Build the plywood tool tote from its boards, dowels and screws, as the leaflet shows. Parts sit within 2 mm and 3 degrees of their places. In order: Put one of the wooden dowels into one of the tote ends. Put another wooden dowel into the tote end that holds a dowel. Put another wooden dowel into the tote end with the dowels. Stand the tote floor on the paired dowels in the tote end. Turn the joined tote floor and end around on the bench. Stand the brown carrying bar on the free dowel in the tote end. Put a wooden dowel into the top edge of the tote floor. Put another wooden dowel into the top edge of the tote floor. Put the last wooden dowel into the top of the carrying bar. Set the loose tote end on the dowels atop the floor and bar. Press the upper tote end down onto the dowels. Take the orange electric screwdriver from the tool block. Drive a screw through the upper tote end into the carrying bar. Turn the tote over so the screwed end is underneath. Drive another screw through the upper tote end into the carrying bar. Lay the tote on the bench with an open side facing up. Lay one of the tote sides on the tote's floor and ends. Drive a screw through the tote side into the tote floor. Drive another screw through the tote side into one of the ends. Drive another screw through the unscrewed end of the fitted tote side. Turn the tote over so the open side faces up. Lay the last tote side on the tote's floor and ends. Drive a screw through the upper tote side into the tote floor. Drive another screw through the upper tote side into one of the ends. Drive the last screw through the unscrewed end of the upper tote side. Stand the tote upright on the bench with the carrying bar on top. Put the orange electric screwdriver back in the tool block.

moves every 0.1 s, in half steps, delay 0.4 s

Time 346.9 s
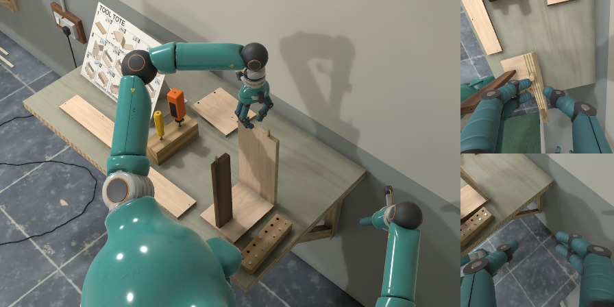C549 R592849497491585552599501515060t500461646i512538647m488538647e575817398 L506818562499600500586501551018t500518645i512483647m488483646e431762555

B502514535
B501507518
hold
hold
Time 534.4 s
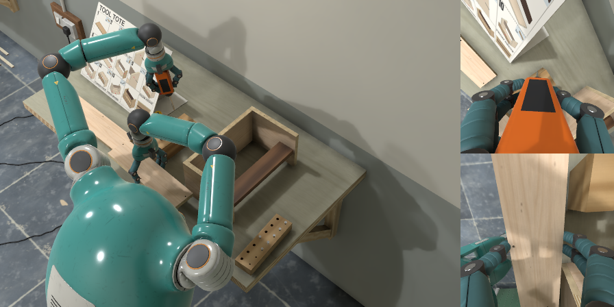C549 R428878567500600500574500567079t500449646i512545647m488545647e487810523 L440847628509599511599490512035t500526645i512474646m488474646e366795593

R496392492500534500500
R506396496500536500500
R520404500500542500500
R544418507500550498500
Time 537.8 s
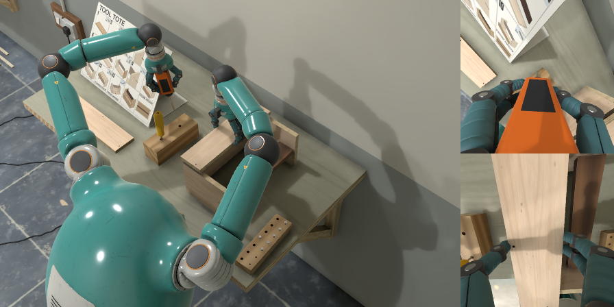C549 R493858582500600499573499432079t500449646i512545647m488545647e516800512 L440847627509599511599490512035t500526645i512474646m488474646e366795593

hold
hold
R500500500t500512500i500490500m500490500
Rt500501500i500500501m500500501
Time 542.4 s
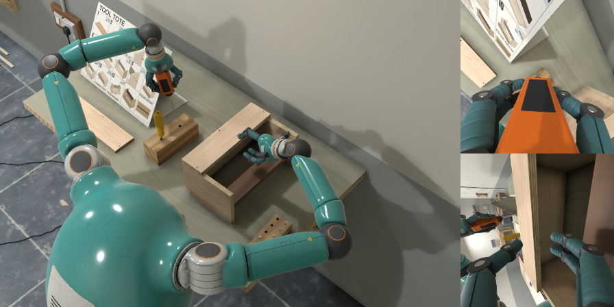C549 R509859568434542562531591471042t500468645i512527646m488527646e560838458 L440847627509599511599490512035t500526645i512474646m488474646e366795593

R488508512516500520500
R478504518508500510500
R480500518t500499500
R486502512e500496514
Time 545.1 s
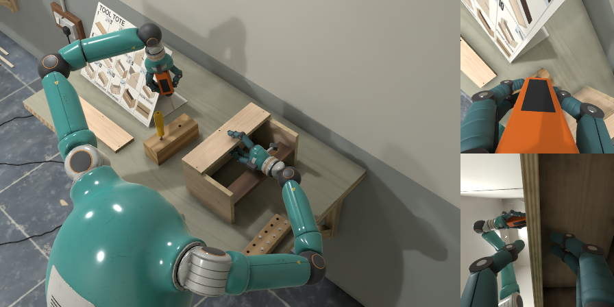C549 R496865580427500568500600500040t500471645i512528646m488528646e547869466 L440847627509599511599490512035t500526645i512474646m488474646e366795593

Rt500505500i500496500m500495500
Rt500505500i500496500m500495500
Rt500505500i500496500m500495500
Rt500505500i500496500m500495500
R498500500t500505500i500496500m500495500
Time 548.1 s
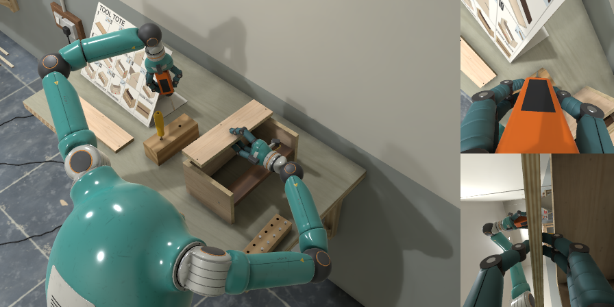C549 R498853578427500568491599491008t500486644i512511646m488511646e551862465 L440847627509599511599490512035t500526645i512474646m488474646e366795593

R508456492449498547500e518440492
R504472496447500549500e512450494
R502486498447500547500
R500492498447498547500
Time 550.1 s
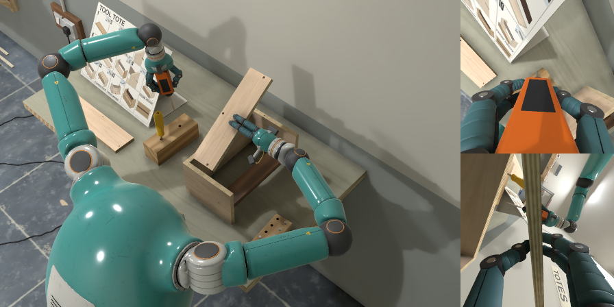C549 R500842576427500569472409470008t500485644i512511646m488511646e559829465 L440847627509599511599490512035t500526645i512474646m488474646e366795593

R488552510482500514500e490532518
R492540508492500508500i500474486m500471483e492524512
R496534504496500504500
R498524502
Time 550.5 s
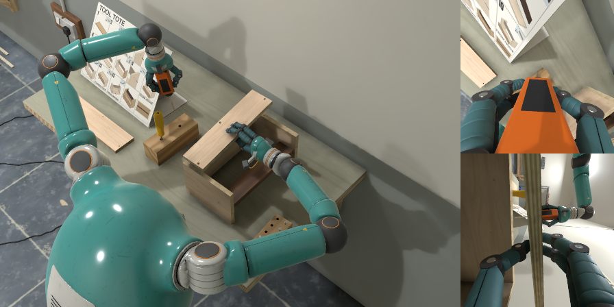C549 R496856579427499568496400495008t500485644i512511646m488511646e557835470 L440847627509599511599490512035t500526645i512474646m488474646e366795593

R498514500
R498508500500500500500
R498508500
hold
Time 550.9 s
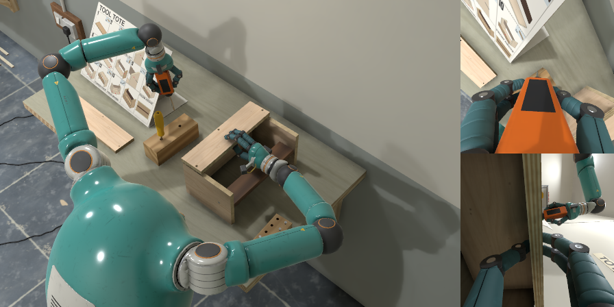C549 R495863580427499568500400499008t500485644i512511646m488511646e556839472 L440847628509599511599490512035t500526645i512474646m488474646e366795593

hold
hold
L506492490500502500500
L515486476500504500500
L529476451498506502500
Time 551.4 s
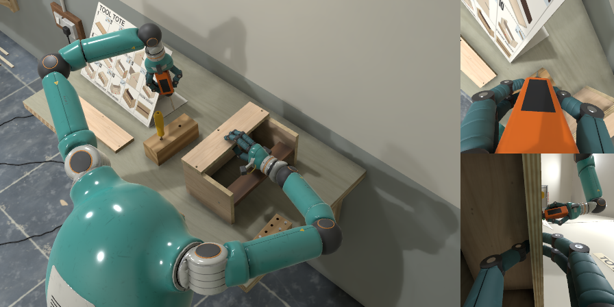C549 R495864580427499568500400498008t500486644i512511646m488511646e555840473 L440847627509599511599490512035t500526645i512474646m488474646e366795593

L543466431498508502500
L552456413498510502500
Rm500470482 L558452401498512502500e546464499
L560450397498512504500e556458497
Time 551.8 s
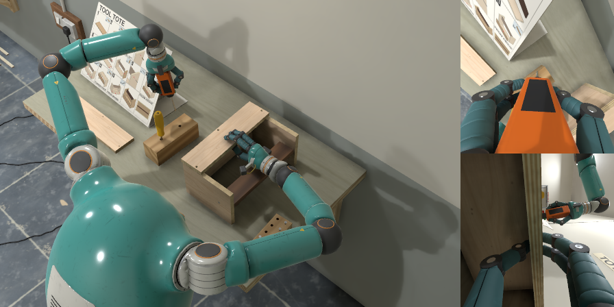C549 R495864580427499568500400498008t500486644i512511646m488511646e555840473 L443844622509599511599490510035t500526645i512474646m488474646e367794593

L562450399498512504500e562458495
L562456399496512502500e568460493
L564462395496514502500e572460488
L564472393496514502500e578460482
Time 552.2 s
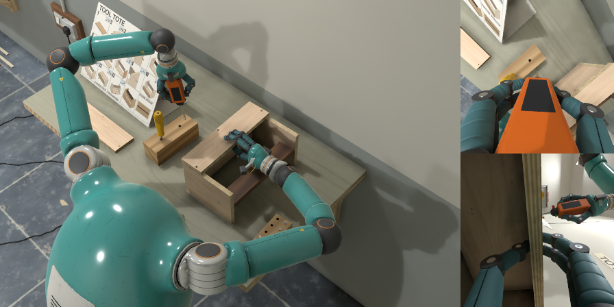C549 R495864580427499568500400498008t500486644i512511646m488511646e555840473 L455835602507599509600492502035t500526645i512474646m488474646e377787593

L564484393498512504500e582462478
L566490393498512502500t500465484m500531486e587466474
L568494391496514502500e589470468
L566498391496514502500e589474462
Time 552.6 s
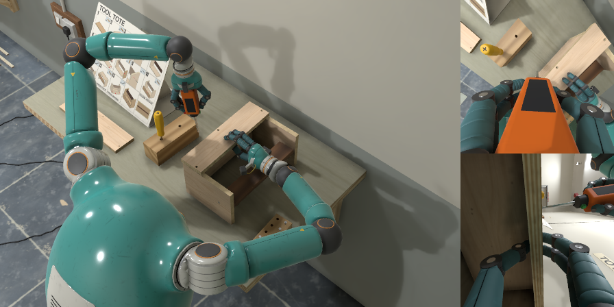C549 R495864580427499568500400498008t500486644i512511646m488511646e555840473 L469827579506600506600494492035t500526645i512474646m488474646e393778590

L566500389496514502500
L566506393496512502500
L566516395496512502500
L564526397498512502500e591498442
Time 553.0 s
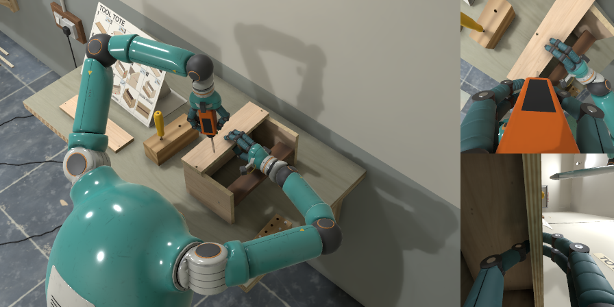C549 R495864580427499568500400498008t500486644i512511646m488511646e555840473 L483826555504600504598497482035t500527645i512474646m488474646e412772583

L562536397498512502500e589504436
L562542397498512502500e587512432
L562544397496514502500e587522428
Rt500531481m500469481 L560544401496512502500
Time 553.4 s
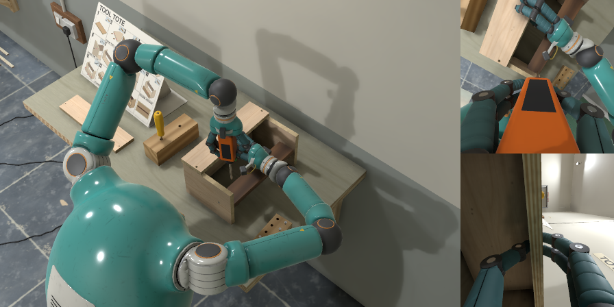C549 R495864580427499568500400498008t500486644i512511646m488511646e555840473 L497830532502600502596498473035t500527645i512474646m488474646e433770572

L558546407496512502500
L546546425498510500500
L535546441498506500500
L521544468
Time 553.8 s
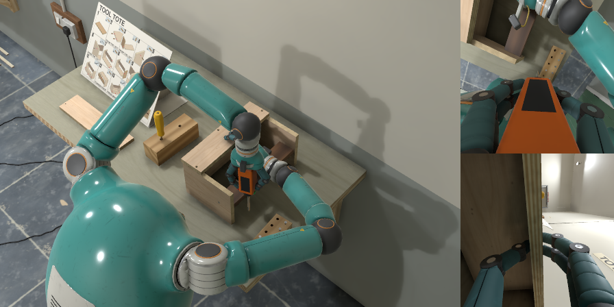C549 R495864580427499568500400498008t500486644i512511646m488511646e555840473 L510839509500600500594500465035t500527645i512474646m488474646e451775556

L510538488500502498500
L504526498
L500516500
hold
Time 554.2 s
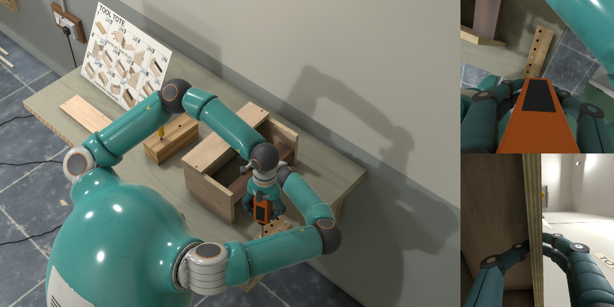C549 R495864580427499568500400498008t500486644i512511646m488511646e555840473 L517850496499600499592501460035t500527645i512475646m488474646e462782545

hold
hold
L500498500
hold
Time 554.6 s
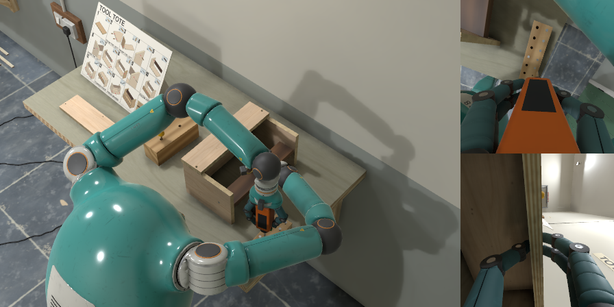C549 R495864580427499568500400498008t500486644i512511646m488511646e555840473 L518854496499600499591500459035t500527645i512475646m488474646e463784545

hold
L498502502
L494510506
L492514508
L492516508
L494514504
L498508502
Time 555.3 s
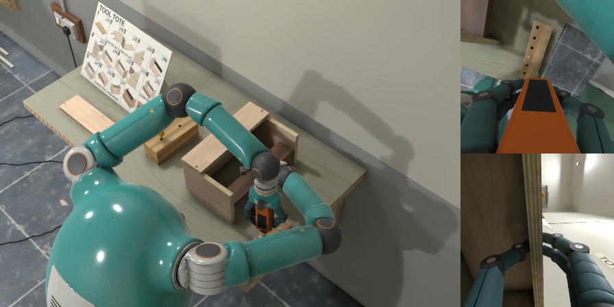C549 R495864580427499568500400498008t500486644i512511646m488511646e555840473 L517855496500600499591500459035t500527645i512475646m488474646e463784546

L500506502
L500506502
L498506500
Rt500531482i500474487m500468480 L500504500
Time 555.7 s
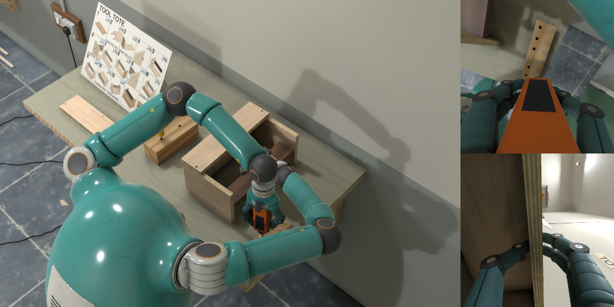C549 R495864580427499568500400498008t500486644i512511646m488511646e555840473 L516858497500600499591500459035t500527645i512475646m488474646e462785547

L500504500
L500506500
hold
hold
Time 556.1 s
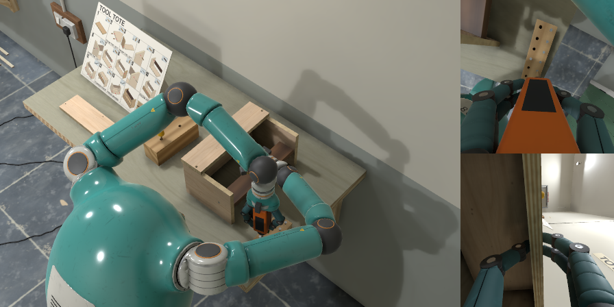C549 R495864580427499568500400498008t500486644i512511646m488511646e555840473 L516860497500600499591500459035t500527645i512475646m488474646e463785547

hold
hold
hold
hold
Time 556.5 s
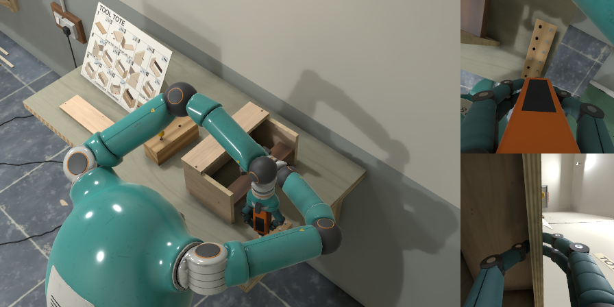C549 R495864580427499568500400498008t500486644i512511646m488511646e555840473 L516860497500600499591500459035t500527645i512475646m488474645e463786547

hold
hold
hold
L500498500
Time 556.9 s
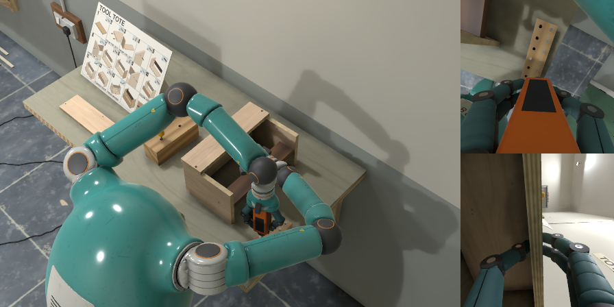C549 R495864580427499568500400498008t500486644i512511646m488511646e555840473 L516860497500600499591500459035t500527645i512475646m488474645e463786547

L500492500
L500480500
L502466502
L500456502
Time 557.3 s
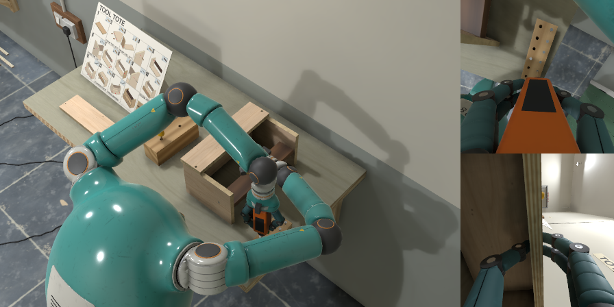C549 R495864580427499568500400498008t500486644i512511646m488511646e555840473 L516860497500600499591500459035t500527645i512475646m488474645e463786547

L498452504500498500500
L494444516500494500500
L491436530500488500500
L483426550498478500500
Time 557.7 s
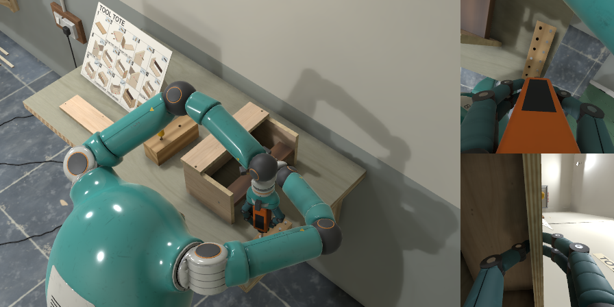C549 R495864580427499568500400498008t500486644i512511646m488511646e555840473 L516854497500600499591500459035t500527645i512475646m488474645e462783547

L477418566500470500500
L474410579500466500500
L472408583500464502500
L470412585500462502500e441464531
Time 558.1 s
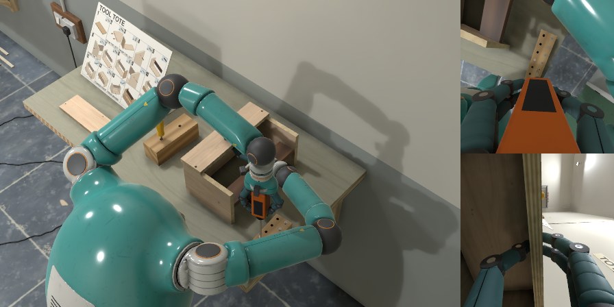C549 R495864580427499568500400498008t500486644i512511646m488511646e555840473 L514841503500600499595500468035t500527645i512475646m488474645e456777551

L470418591500460500500e441466529
L468426597500458500500e441474531
Rt500530483m500467479 L466436601500456500500e445482531
L464446605500454500500e445488531
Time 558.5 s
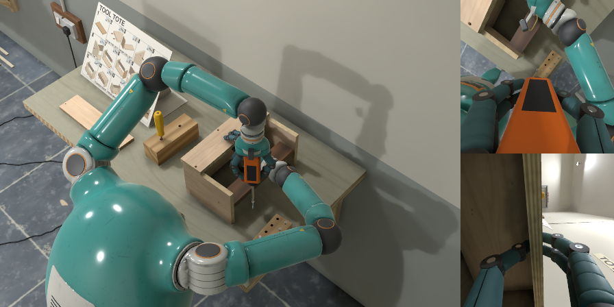C549 R495864580427499568500400498008t500486644i512511646m488511646e555840473 L508822521499600499600500494035t500527645i512475646m488474645e444769559

L464454611500452500500e447492531
L462468613500450500500
L462480615500450500500
L462500615500450502500
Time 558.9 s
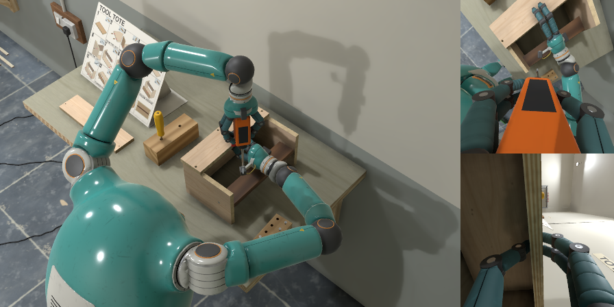C549 R495864580427499568500400498008t500486644i512511646m488511646e555840473 L501808543500600499596500527035t500527645i512475646m488474645e431765566

L462514617500448502500
L464524605500454500500
L470528589502462500500
L481534560502474500500e474512519
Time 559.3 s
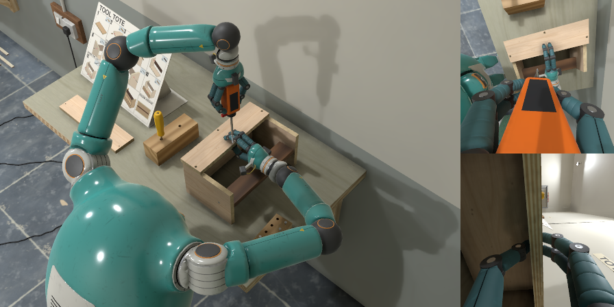C549 R495864580427499568500400498008t500486644i512511646m488511646e555840473 L493804567500600498580501560035t500527645i512475646m488474645e421766574

L489538536500484500500e482510514
L494534516500492500500e488508510
L500530506
L502522500
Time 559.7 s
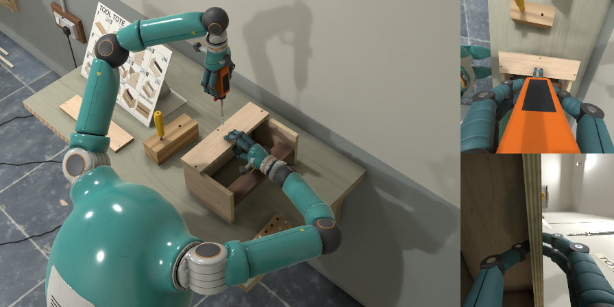C549 R495864580427499568500400498008t500486644i512511646m488511646e555840473 L487811587501600499559500581035t500527645i512475646m488474645e414770581

L500514500
L500504500
hold
hold
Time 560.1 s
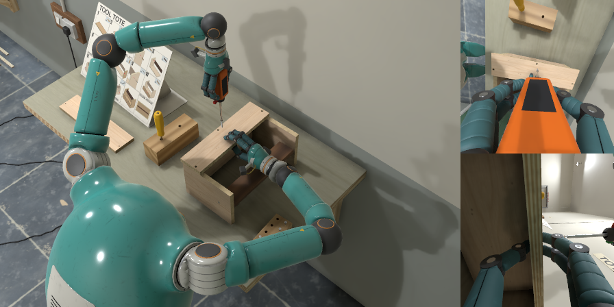C549 R495864580427499568500400498008t500486644i512511646m488511646e555840473 L486818589501600499556501583035t500527645i512475646m488474645e412772583

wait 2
R502506498
R502504498
R502500498
R504496498
R506494496
R506492494500502500500
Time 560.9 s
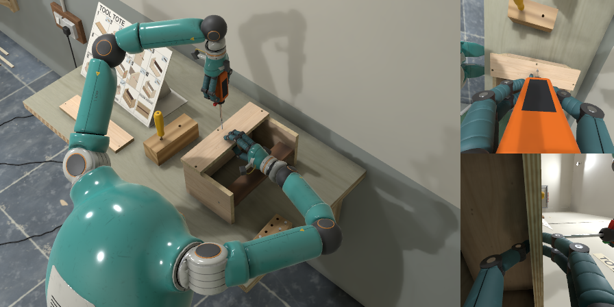C549 R495864580427499568500400498008t500486644i512511646m488511646e556840472 L486818589501600499556500583035t500527645i512475646m488474645e412772583

R504496494
R504500494
R504504496
R504506498 Lt500464483m500530488
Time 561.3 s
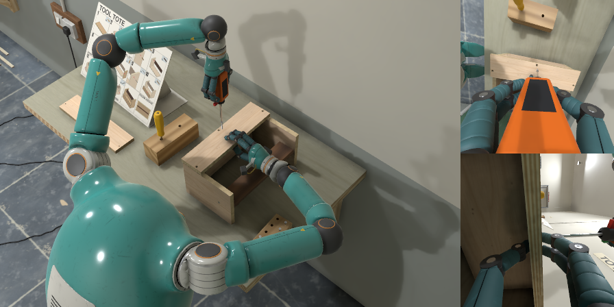C549 R496863580427500568500400499008t500485645i512511646m488510646e556839471 L486818589501600499556500583035t500527645i512475646m488474645e412772583

R502506498
hold
R500504500
hold
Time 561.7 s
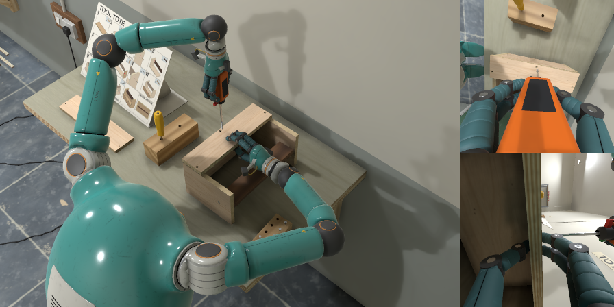C549 R497863579428499569500400499008t500485645i512511646m488510646e556839470 L486818589501600499556500583035t500527645i512475646m488474645e412772583

R500504500
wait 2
R500502500
R500500500
R500498500
L500498500
R498498500
R498500500500498500500
